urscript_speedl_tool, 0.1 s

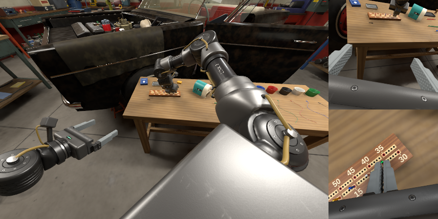R 67 523 677, 30 82 48, 88 -3 -48, 4. L -236 355 235, 41 41 81, 90 -4 -44, 110. Camera 564, 0 73 68, 100 0 0

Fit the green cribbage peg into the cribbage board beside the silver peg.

speedl(in_tool([-0.010, 0.000, 0.015, 0.00, 0.00, 0.00]), a=5) # right
rq_move(255) # right
speedl(in_tool([0.000, 0.000, 0.000, 0.00, 0.00, 0.00]), a=5) # left
rq_move(0) # left
